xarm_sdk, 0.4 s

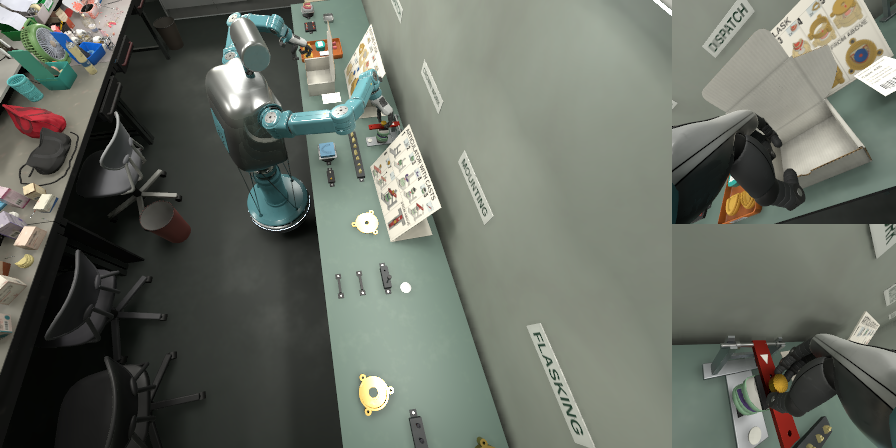R 586 -374 134, 0 1 -100, 24 -97 -1, 27, tips 15 26 124, 24 68 126, 6 69 126. L 462 238 172, 1 0 -100, -99 17 -1, 24, tips 16 -20 106, 16 -74 107, 6 -43 74. Base. Camera -143 -1184 1168, 20 39 -90, 85 -52 -3
right.set_servo_cartesian([585.7, -374.1, 134.4, -179.7, -0.1, 13.8])
right.set_gripper_position(238)
right.move_thumb(14.7, 26.4, 124.3)
right.move_index(23.9, 67.9, 125.7)
right.move_middle(6.2, 68.5, 125.6)
left.set_servo_cartesian([462.0, 237.9, 172.4, -179.5, -0.2, -99.7])
left.set_gripper_position(211)
left.move_thumb(16.4, -20.0, 106.0)
left.move_index(16.4, -74.2, 107.4)
left.move_middle(6.4, -43.4, 73.9)
base.move(0.0, 0.0, 0.0)

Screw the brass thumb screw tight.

right.set_servo_cartesian([584.7, -375.1, 134.5, -179.7, 0.1, 51.8])
right.set_gripper_position(293)
right.move_thumb(14.8, 23.2, 124.3)
right.move_index(23.9, 70.9, 125.7)
right.move_middle(6.2, 71.2, 125.6)
left.set_servo_cartesian([461.8, 237.8, 172.6, -179.5, -0.2, -99.7])
left.set_gripper_position(213)
left.move_thumb(16.5, -20.0, 106.0)
left.move_index(16.5, -74.5, 107.4)
left.move_middle(6.4, -43.4, 74.0)
base.move(0.0, -0.2, 0.0)
